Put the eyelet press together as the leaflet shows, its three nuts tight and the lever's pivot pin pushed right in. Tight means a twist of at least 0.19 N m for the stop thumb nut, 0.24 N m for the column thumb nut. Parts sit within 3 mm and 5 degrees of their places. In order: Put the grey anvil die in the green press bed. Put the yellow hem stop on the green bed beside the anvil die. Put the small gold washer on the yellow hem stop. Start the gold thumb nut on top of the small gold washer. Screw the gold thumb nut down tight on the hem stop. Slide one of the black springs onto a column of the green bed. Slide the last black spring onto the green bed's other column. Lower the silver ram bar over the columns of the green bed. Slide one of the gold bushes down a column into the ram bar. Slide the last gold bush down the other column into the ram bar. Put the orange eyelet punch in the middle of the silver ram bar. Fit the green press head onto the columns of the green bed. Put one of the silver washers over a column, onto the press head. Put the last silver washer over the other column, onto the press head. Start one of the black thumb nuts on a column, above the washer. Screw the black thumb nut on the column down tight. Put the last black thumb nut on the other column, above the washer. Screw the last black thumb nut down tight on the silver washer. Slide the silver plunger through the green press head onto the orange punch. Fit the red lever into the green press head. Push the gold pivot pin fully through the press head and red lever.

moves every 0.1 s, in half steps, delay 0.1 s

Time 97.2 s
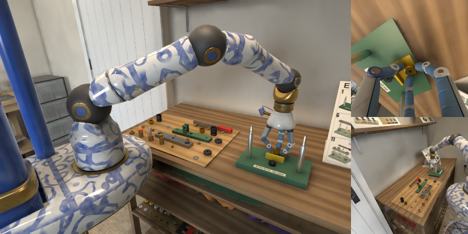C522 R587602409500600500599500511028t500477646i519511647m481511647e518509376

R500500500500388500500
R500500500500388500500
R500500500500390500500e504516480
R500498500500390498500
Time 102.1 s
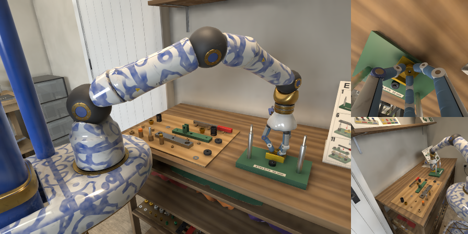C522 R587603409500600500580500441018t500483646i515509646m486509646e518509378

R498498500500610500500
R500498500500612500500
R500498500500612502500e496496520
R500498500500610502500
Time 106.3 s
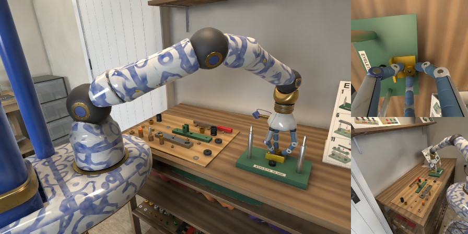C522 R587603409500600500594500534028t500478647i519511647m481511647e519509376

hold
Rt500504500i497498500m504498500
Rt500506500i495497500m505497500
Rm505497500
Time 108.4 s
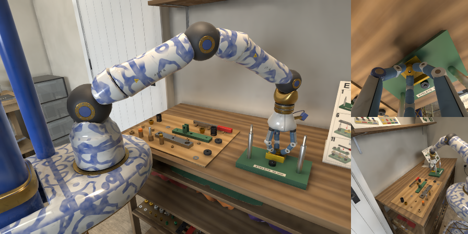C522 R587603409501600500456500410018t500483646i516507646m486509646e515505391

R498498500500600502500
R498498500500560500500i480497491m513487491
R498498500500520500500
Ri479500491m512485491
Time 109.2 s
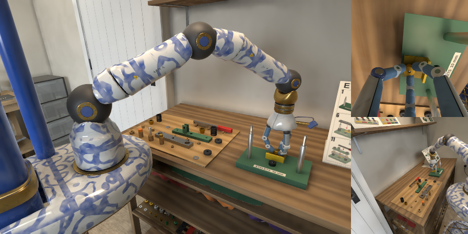C522 R587603409500600500414500450018t500483646i516505646m487510646e515505394

Rt500499500i501501500m499501500
Rt500498500i501501500m498501500
Rt500498499i501502499m498501499
hold
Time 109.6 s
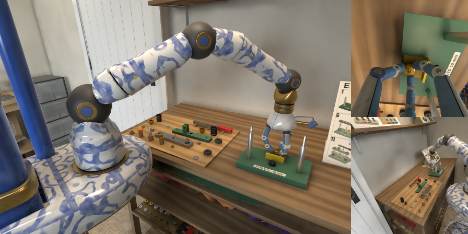C522 R587603409500600500414500449023t500480647i519506647m485512646e515505394

hold
Ri501502500m498500500
Rt500499501i500503501m498499501
R500498500500490500500i500503501m498499501
R500496500500448500500m498499501
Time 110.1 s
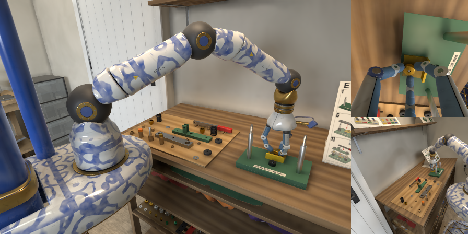C522 R587603409500600500415500447027t500478646i520509646m482512646e515505393

R500494500500406500500i500501500
R500494500500390498500i500501500
R500496500500388498500e504498470
R500500500500386500500
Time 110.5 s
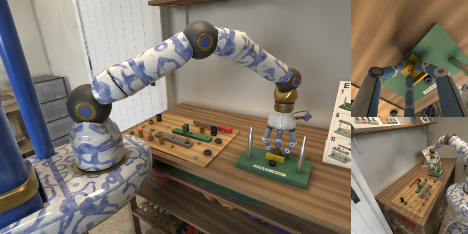C522 R587602409500600500477500403028t500478647i519511646m481511647e515505389

R500500498500386500500
R500500500500388498500
R500498500500388498500
R500500500500388500500e506510473
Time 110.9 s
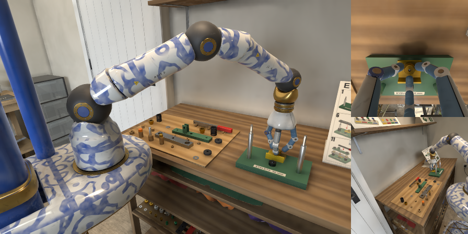C522 R587602409501600500559500419028t500478647i519511646m481511647e517506384

R500500500500388500500
R500500500500386500500
R498502500500386500500
R500508500500388500500
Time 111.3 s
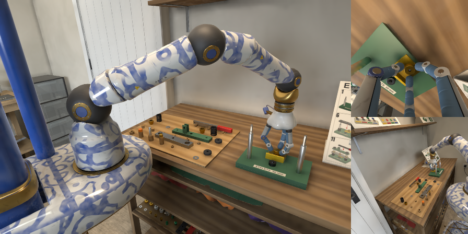C522 R587602409500600500600500493028t500478647i519511646m481511647e518508379

R500512500500398500500e509520477
R500508500500440500500
R500502498500482500500
hold
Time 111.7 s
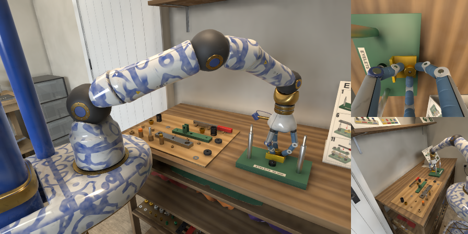C522 R587604409500600500592500540028t500478647i519511646m481511647e519511376

hold
Rt500504500i497499500m503498500
Rt500505500i496498500m505497500
Rt500505500i496498500
Rt500505500i498499500m501499500
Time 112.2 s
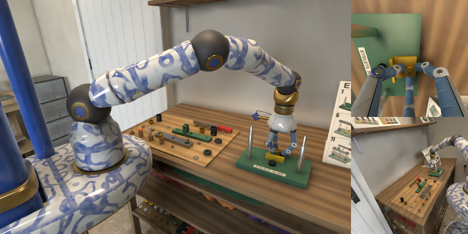C522 R587604409500600500592500539022t500482647i517510647m484509647e519511376

Rt500506497i492495496m509495495
Rt500517490i477487485m524486484
Rt500527482i466480473m535480472
Rt500529481i464479470m536479469
Ri465479471m536480470
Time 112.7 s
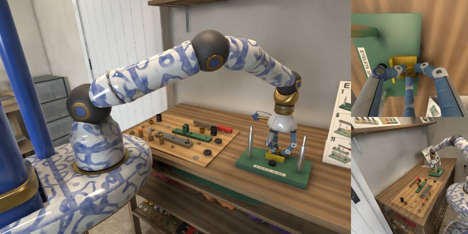C522 R587604409500600500592500539018t500485646i515509646m485508646e519511376

Rm536482471
Rt500527482m536485472
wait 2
Ri466478470m537486471
R500496502500504500500
R500496502500520500500
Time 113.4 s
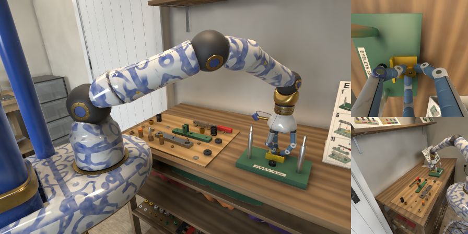C522 R587604409500600500592500539016t500485645i515510646m485505645e519511376

R500496502500536500500
R500496502500542500500m537486471
R500496502500544500500
R499496504500546500500m534484472
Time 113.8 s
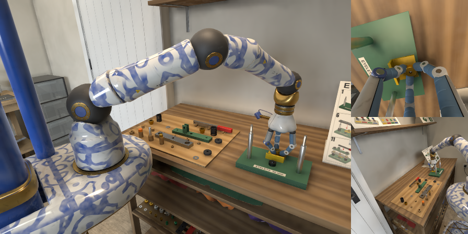C522 R587604408500600500600500509016t500485645i519506646m489509645e519510377

R501496506502546500500i461484470m532482473
R501496506502544498500
R503496507500544498500i459487470m528479474
R502496509500546500500i457489470m526478475
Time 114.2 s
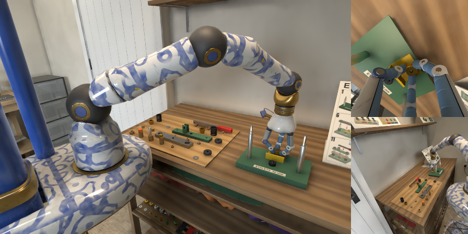C522 R586604408500600500597500476017t500486645i521502646m493511644e518508379

R502496509500546500500
R504496509500546500500t501527482i456491469m525477475
R505496507500544498500
R505496507500532498500t501527482i455492469m525476475
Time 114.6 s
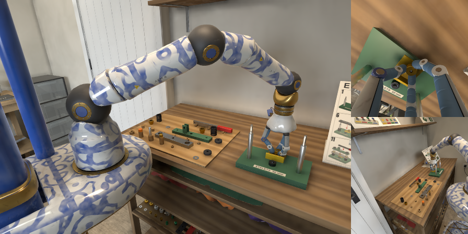C522 R586604408500600500584500446017t500486645i521503646m492511645e517507381

R505496507500522500500t501527482m525476475
R507496506500518500500t501527482i455493469m524475475e502506500
R507496506500516498500t502527483m524474475
R505496503500518498500t502527483i455493468m525472474
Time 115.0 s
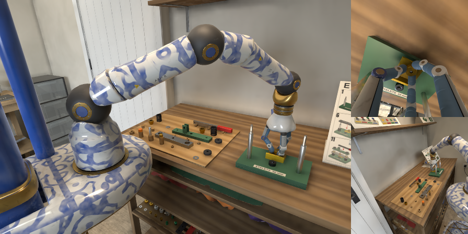C522 R587604409500600500576500435016t500486645i516503645m488513646e518508382

R502496498500516500500t502526482i459494470m529471471
Rt502526483i459495471m529470471
Rt502526483i459496471m529469471
Rt502526483i458497470m528468470
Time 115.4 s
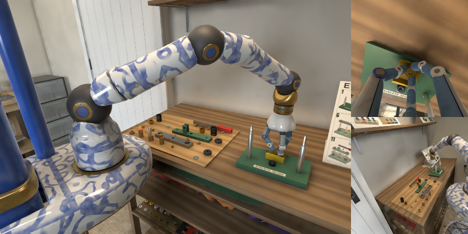C522 R587604409500600500572500431016t500486645i516503645m488513646e518508382

Rt502526483
Rt501519489i466494478m525477479
Rt500506497i490498496m507492496
Rt500499500i500501500m499500500
Rt500499500i501501500m499500500
Rt500499500i500502500m498501500
Rt500499499i501502499m498501500
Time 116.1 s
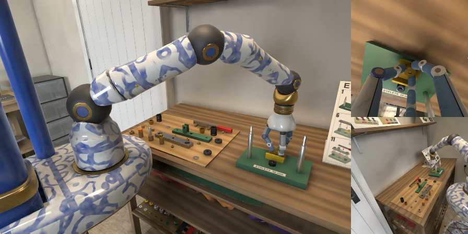C522 R587604409500600500572500430022t500482646i519503646m487514646e518507382

Rt500499499i501503499m498501500
hold
hold
Rt500501499
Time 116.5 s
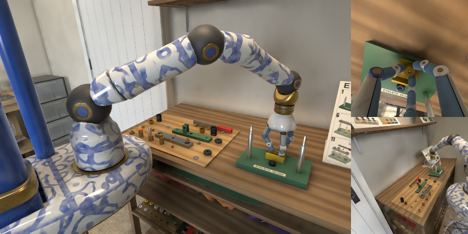C522 R587604409500600500571500430025t500481645i520505645m485515646e518507382

R500500500500492500500i499500500
R500496500500454500500
R500492498500414500500
R500494498500400498500
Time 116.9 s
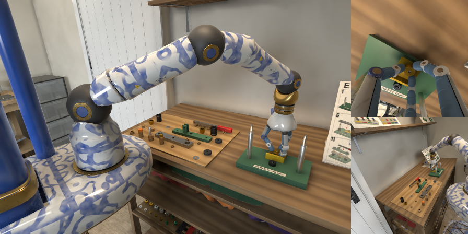C522 R587603409500600500591500458025t500481645i519505645m485515646e518508381

R502498498500398498500t500502500
R502504500500398500500i500499500
R500506498500408500500e509518479
R500504498500444500500
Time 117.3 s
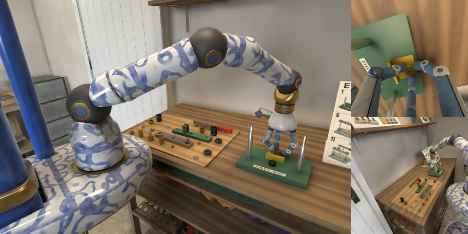C522 R587603409500600500597500523025t500481645i520505645m485515646e518509378

Rt500502499
Rt500502499
Ri499499500
Rt500498501i500506501m500494500
R499502504t500497501m501493500
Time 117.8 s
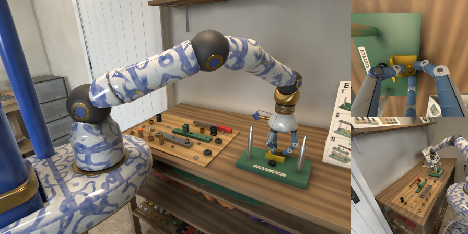C522 R587604408500600500592500539025t500481645i520505645m485515646e519511376

Rt500497501m502494500
Rm503496500
R500500502t500506498i492496497m508495496
Rt500518492i478488488m522487486
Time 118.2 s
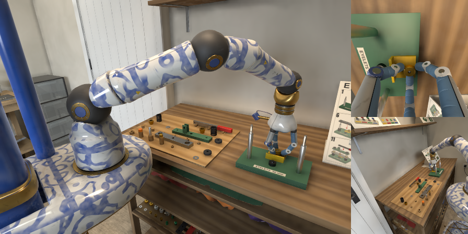C522 R587604409500600500592500538025t500479646i520511646m485509647e519511376

Rt500527484i468482476m532481472
Rt500527483i469482475m534480470
Ri469483476
hold
R498496502500504500500m533481472
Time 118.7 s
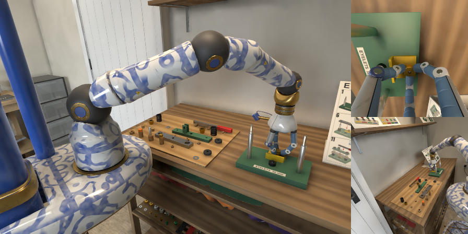C522 R587604409500600500592500538017t500483644i515508644m487508645e519511376

R500496502500520500500
R499496504500536500500
R499496504500544500500
R500496502502546500500t500525485i467486476m531478472
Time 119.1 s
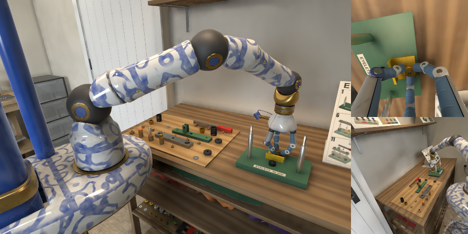C522 R587604409500600500599500517017t500483644i517506644m489510645e519510378

R500496502502546500500
R500496502500546500500
R500496502500544500500i465491476m528474472
R500496502500544500500i464493476m527472472
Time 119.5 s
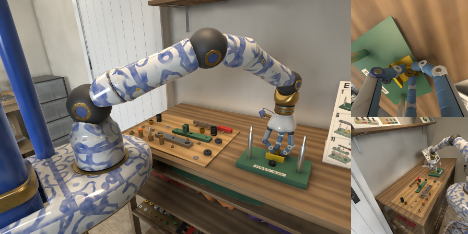C522 R587604409500600500599500483017t500484644i518502643m492513645e518509379

R502496502500546500500
R502496502500546498500i463497476m525469471e499496504
R502496502500546498500i463499477m524467471
R502496500500544500500i462500477m522465471
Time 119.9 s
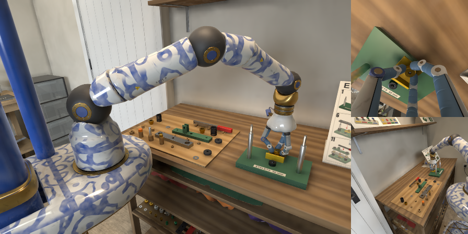C522 R587604409500600500587500451016t500484644i515501643m494516644e518508381

R498496498500532500500i466500479m521464472
R497496497500520500500t501524485i468501480m520463472
R497496497500516500500t501525484i468503480m520462471
R497496497500516500500t501525484m519461471
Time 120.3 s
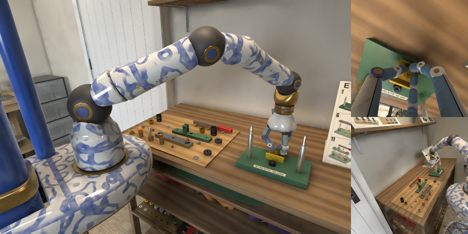C522 R588604410500600500578500437015t500484644i513500642m494516644e518508382

R497496495500516500500t501525484i468505481m518460471
R497496495500514500500t501525484i468506481m518458470
hold
R497496495500504500500t501525484i468508482m516456470
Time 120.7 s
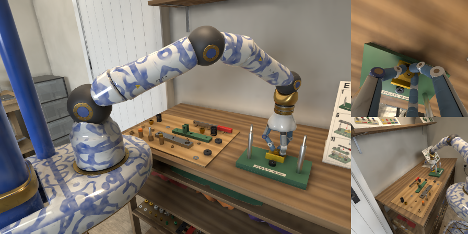C522 R587604410500600500571500430014t500485644i512501642m495517644e518508383

Rt501524484
Rt501524484i468509482
R498498500500500500500t502524485i467509482m516456470
Rt502524485
R498498498t502524485
Rt502524485
R500498500500500500500t502524485
Rt502524485
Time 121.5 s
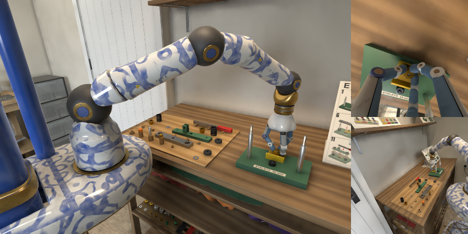C522 R588604410500600501571500430014t500485643i511502642m495517644e518509383

Rt502524485
Rt502524485
Rt502522487i471505483m518459471
R497498497t501510494i486500493m515479486
R495496493500504500500t500499500i500499500m500500501
Ri500501500m499501500
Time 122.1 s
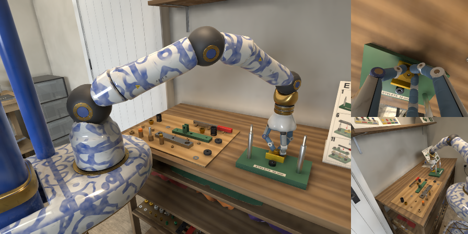C522 R588604410501600500572500430014t500485644i512503642m495517644e518508383

R497496495t500499500i499503500m497500500
hold
hold
hold
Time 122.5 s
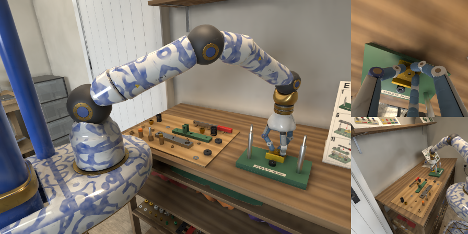C522 R587604409501600501570500429021t500482644i516503644m493520644e517508383

Rt500501499i496502498
R498496498500468500500i495502498m499498500
R499492496500426500500i494503498
R499492494498402500500
R499494496498396500500i494500497m500498500
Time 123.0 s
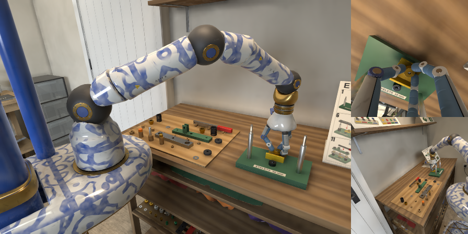C522 R587603409500600501587500450021t500482644i516505644m492519644e518508381

R499498494500394500500t500502499i494498497m501499500
R499502496500396500500i494496497e506514473
R497504495500426500500i494495497m501500500
R497504495500468500500t500502500i494494497m501501500
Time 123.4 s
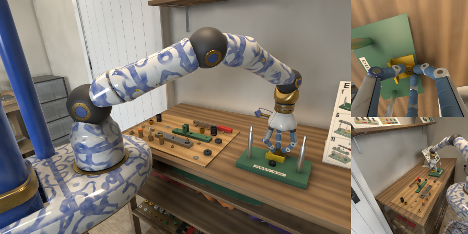C522 R587603409500600500594500533020t500482643i512511643m492518644e519510376

R499504496i495490497
Rt500502499i495489496
Rt500496502i504496501m497496501
R499506496t500495503i506500503m495488502
